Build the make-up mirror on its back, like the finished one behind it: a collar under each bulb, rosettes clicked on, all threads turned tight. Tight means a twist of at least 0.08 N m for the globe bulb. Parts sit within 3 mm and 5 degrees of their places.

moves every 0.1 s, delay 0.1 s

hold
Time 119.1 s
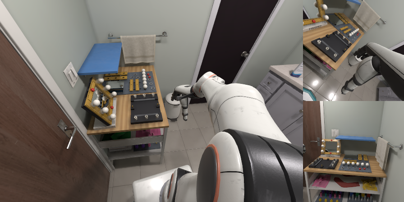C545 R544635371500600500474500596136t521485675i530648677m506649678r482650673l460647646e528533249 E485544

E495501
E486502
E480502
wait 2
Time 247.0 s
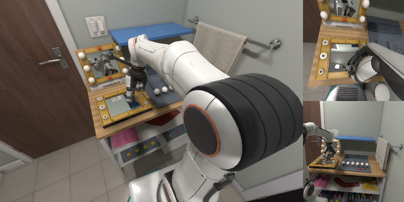C545 R471617369478589460494540591026t520542676i533589677m509590677r485561579l469559572e528532269 E480545

R484498492506483503500
R484498491506483503500
R484499491506483502500
R483500491506483502500
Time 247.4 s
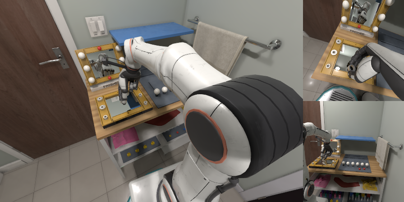C545 R464616366486592463469532589026t520542676i533589677m509590677r485561579l469559572e529532268 E480545

R483500492505483503500
R484500491505483503500
R485500491506483503500
R485500490506482503500
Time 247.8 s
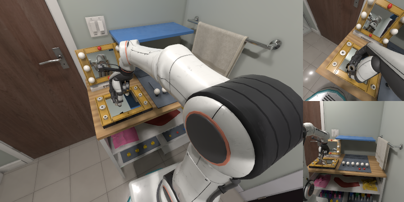C545 R456617362494595468445523580026t520542676i533589677m509590677r485561579l469560572e529532268 E480545

R485500491506483502500
R485501491506483502500
R486502491506483503500
R487502491506483503500
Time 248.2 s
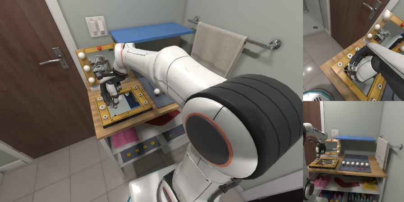C545 R449618358499597478422513561026t520542676i533589677m509590677r485561579l469560572e529532268 E480545

R487502491506483502500
R487503491506483502500
R489505492506483502500
R491505493506483502500
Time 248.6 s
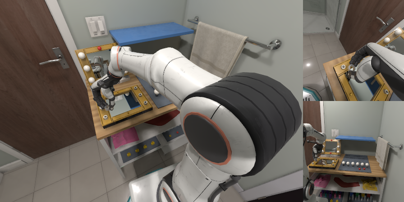C545 R444619356502599487410507542026t520542676i533589677m509590677r485561579l469559572e528532269 E480545

R492505493506484502500t502508499m500496499
R493505494506486502500
R496504496505489502500
R498503498503492502500
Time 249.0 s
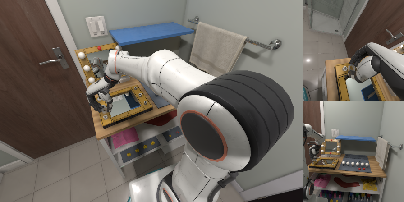C545 R440622353502600498402502519026t521542677i533589678m509590678r485561579l469560572e527532270 E480545

R499502498502495501500
R500502499501497500500
R500500499500498500500
hold
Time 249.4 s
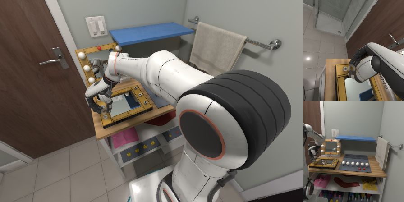C545 R439623353501600500401501513026t521542677i533589678m509590678r485561579l469560572e527532271 E480545

hold
hold
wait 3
R500502495500500497500
R499504491499500493500
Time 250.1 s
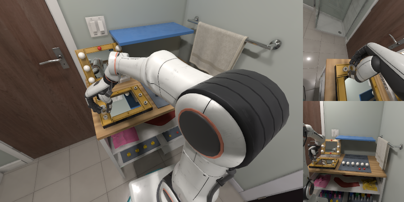C545 R439623352503600499401503513026t521542677i533589678m509590678r485561579l469559572e527532271 E480545

R498505490499500491500
R498505493499500491500
R499505496499500493500
R499504498500500495500
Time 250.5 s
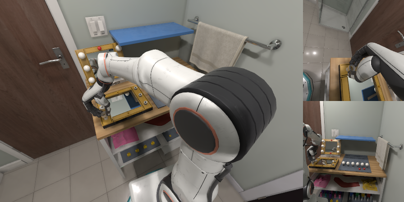C545 R439626349516599498402516513026t521542677i533589678m509590678r485561579l469559572e524532273 E480545

R500504499
R501504499500499499500
hold
R502501500500500501500
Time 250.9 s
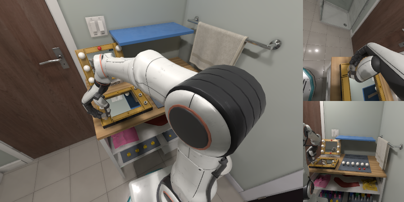C545 R439628349518598498403519512026t521542677i533589678m509590678r485561579l469559572e523532274 E480545

R503500500
R504500499500500502500
R504500499501500506500
R504500500501500509500
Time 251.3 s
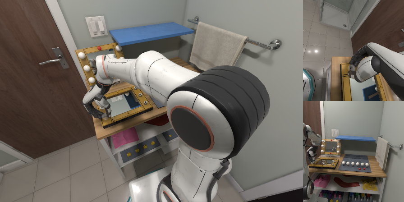C545 R440628349516599498402516512026t521542677i533589678m509590678r485561579l469559572e524532273 E480545

R504501499501500510500
R504503499501500510500
R503504500501501506500
R502505500
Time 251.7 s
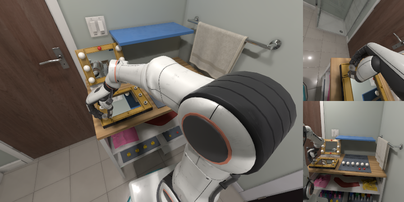C545 R440629349501600500401501513026t521542677i533589678m509590678r485561579l469559572e528532269 E480545

R500503499500500500500
hold
R501499500
hold
hold
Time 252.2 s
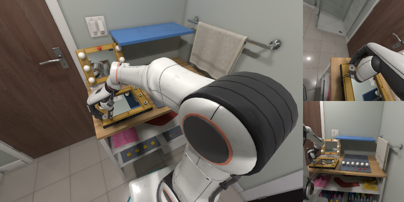C545 R440630349501600500401501513026t521542677i533589678m509590678r485561579l469559572e528532269 E480545

hold
Rt500504499i500498500m500498500
Rt500499500i500499500m500499500
Ri500501500m500501500
Rt500499500i500502500m500502500
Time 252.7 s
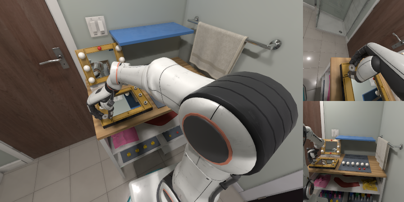C545 R440630349501600500401501513028t521541677i533589678m509590678r485561579l469559572e528532269 E480545

Rt500498500i500503500m500503500
Rt500497500i500503500m500503500
Rt500497500r500499502l500499502
Ri500502500m500502500r501496504
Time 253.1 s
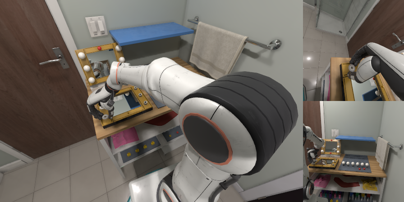C545 R440630349501600500401501513034t521538677i533593678m509594678r485561579l469559572e528532269 E480545

Ri500502500r500498508l501497507
Rt501500500r500499506l501499504
R501496500t501498500i500503500m499502500r500500504l501498507
R501490500r500500503l501499506
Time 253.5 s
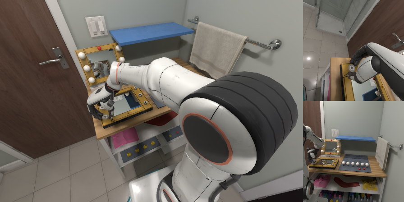C545 R440630349501600500401501513037t521537677i533595678m509596678r486558587l469557579e528532269 E480545

R503484503500500501500t500499500r500500503
R505483507499499501500r500500503
R511483513r500500503
R518484521r500500503l500500501
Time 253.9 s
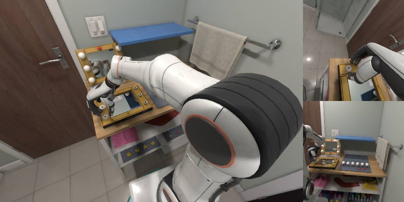C545 R442624351500600499401500512040t521536677i534597678m509597678r486557591l470556584e528532269 E480545

R525485528498500500500
R531490533
R535494535498500499500
R538496536499500498500
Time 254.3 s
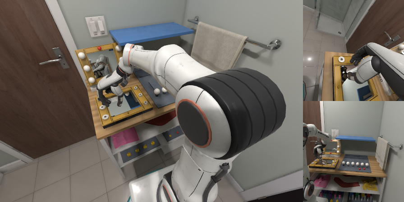C545 R455618365500600497401500512040t521536677i534597678m509597678r486557593l469556585e526532275 E480545

R539498537499500498500
R540499537
R540500536499500498500
R541500535
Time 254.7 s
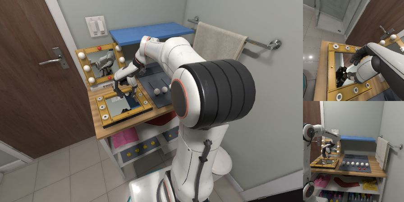C545 R470618379501600496401501512040t521536677i534597678m509597678r486557593l469556585e525534283 E480545

R541501535
R541501534
R541502533
R542502533
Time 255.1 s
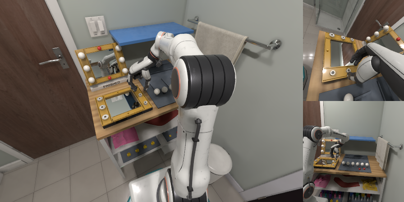C545 R490618397502600495401502512040t521536677i534597678m509597678r486557593l469556585e528538299 E480545

R541502532
R542502532
R542502530
R542503530
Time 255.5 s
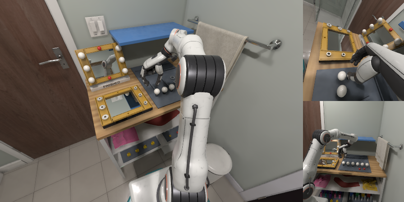C545 R508619411502600495401502512040t521536677i534597678m509597678r486557593l469556585e533545313 E480545

R543504530501501499500
R543504529502501499500
R541504527
R539505525502500500500
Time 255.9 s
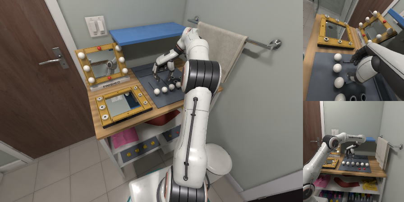C545 R525621422502600496401502513040t521536677i534597678m509597678r486557593l469556585e539553323 E480545

R537507523502500500500
R534508520502501500500
R530509517502501500500
R525510514502500500500
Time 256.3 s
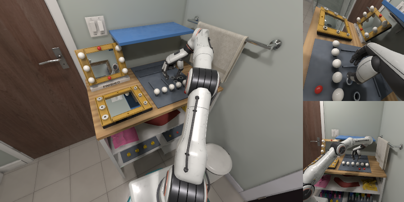C545 R541624432501600498401501513040t521536677i534597678m509597678r486557593l469556585e547566334 E480545

R519511511
R512510508
R507507505
R504505502
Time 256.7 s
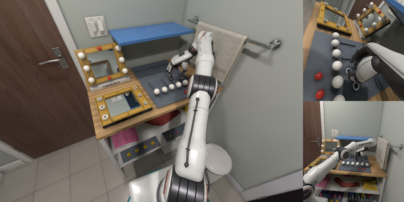C545 R548629437501600499401501513040t521536677i534597678m509597678r486557593l469556585e552577340 E480545

R502502501
R500500500
hold
hold
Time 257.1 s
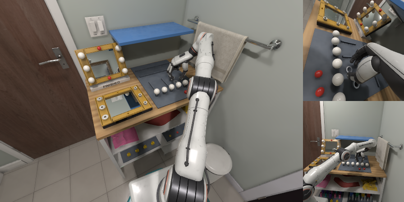C545 R549630438501600500401501513040t521536677i534597678m509597678r486557593l469556585e553580341 E480545

hold
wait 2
R499498498
hold
hold
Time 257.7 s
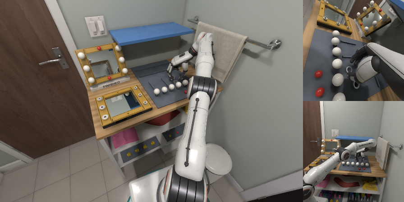C545 R549630438501600500401501513040t521536677i534597678m509597678r486557593l469556585e552579341 E480545

R499499499
hold
R499503499
R500511500
R500515500
R500512499
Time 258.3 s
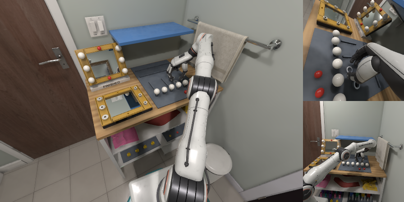C545 R549632438501600500401501513040t521536677i534597678m509597678r486557593l469556585e552579341 E480545

R500508499
R500507499
R500506499
hold
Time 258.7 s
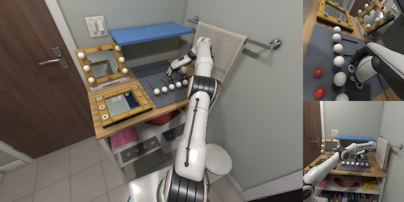C545 R549637438501600499401501513040t521536677i534597678m509597678r486557593l469556585e552578341 E480545

hold
hold
Rt500506500i500495500m500495500
hold
Rt500506500i500495500m500495500
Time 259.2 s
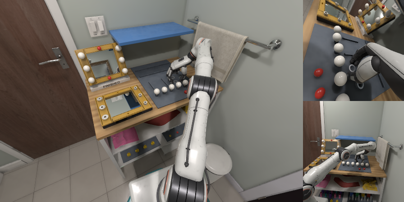C545 R549638438501600500401501513034t521539677i534594678m509594678r486557593l469556585e552578341 E480545

Rt500505500i500495500m500495500
Rt500504499i500499500m500498500
Rt500508498i500498500m500497499r500500497l501500497
Rt500510497i500498499m500496498r500500496l501501496
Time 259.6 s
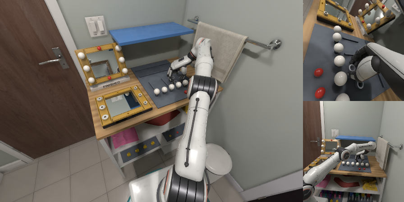C545 R549638438501600500401501513027t522542677i534590678m509591678r486557593l470556584e552578341 E480545

Rt500506498i500498499m500498498r500500496
R499497499t500504499m500497499r500500496l501501496
R499493499r500500496
R497489498r500501496l500501497
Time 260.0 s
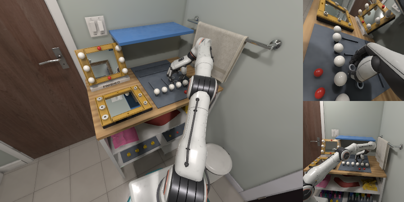C545 R549637438501600500401501513026t522543676i534590678m509591678r486557587l470557579e552578341 E480545

R493489498500502500500r500501496l500501497
R487488498500504499500
R480486497500505499500t500506499r499501497l500501497
R472484495499506499500
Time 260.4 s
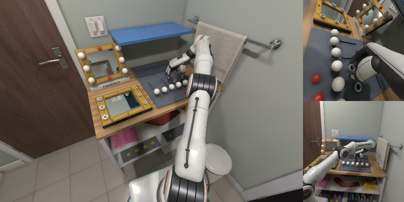C545 R544632438502600499402502518026t522543677i534590678m509591678r486558583l469558575e549572338 E480545

R465485492499508499500t500507498m500496498r499502498
R458487490499510499500i499497499m500495498r500502498l500500498
R455487488500511499500t500508498
R452488486500511499500r500501498
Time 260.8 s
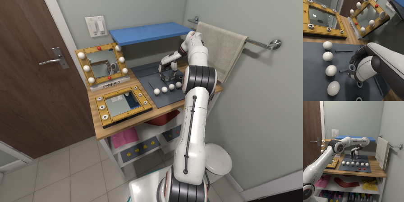C545 R527627434503600496405504532025t522543676i533590677m509591678r486560580l469559573e540559329 E480545

R450488484500511500500
R450489483501511500500
R451490482501512500500
R451491481501512501500
